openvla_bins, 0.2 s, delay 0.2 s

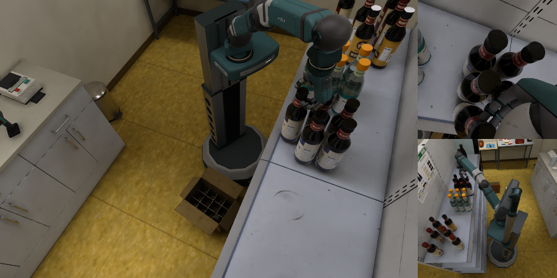R 279 -134 778, -26 2 97, 51 85 12, 36, tips 15 20 125, 22 71 126, 3 71 125. Base. Camera 2104, -10 -52 -85

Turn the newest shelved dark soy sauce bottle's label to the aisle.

128 128 128 128 128 128 55 129 122 129 128 131 128 128 128 128 128 128 128
